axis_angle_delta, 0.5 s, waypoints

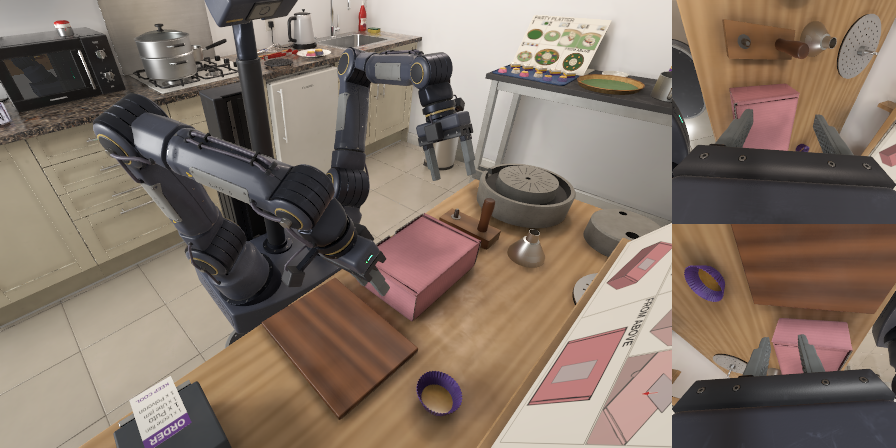R 443 -65 130, 20 44 -88, -97 -3 -23, 36. L 356 264 191, 50 -10 -86, 87 7 49, 80. Base. Camera 748 -382 586, -63 50 -60, 63 77 -3

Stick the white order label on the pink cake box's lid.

right position: -5.8 -14.0 0.0; rotation: -0.22 -0.95 -0.22 18.2
left position: 0.3 2.5 1.0; rotation: -0.33 -0.94 0.03 1.7
